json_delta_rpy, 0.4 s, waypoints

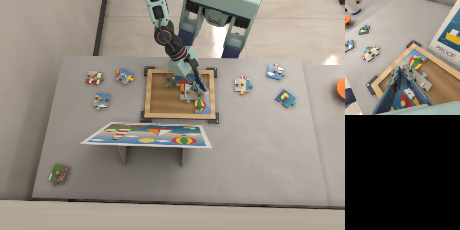R 411 74 42, 12 59 -80, 98 -20 0, 10. Base. Camera 847 142 895, -32 -15 -94, -39 92 -1

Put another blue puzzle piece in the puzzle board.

{"arm": {"position": {"x": 0.0, "y": 0.0, "z": -0.1}, "grip": 0.21}}
